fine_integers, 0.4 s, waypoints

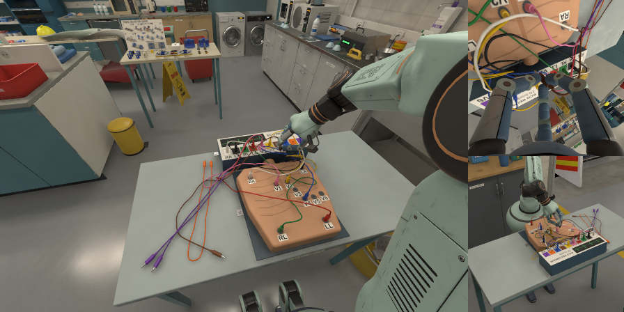R 465 -72 178, 31 38 -87, 59 64 49, 10, tips 0 -18 147, 11 1 145, -11 1 146. Base. Head -13 46. Camera 56 192 587, 68 -16 -72, -22 -97 0
46514,-7249,17836,10405,27058,7248,1017,0,-1795,14695,1065,86,14549,-1060,76,14556,0,0,0,-2245,7987

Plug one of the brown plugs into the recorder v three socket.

51891,-12581,16110,9096,25532,10727,0,0,-1790,14697,-443,-1,13844,529,-15,13764,-7,0,0,-2234,7992
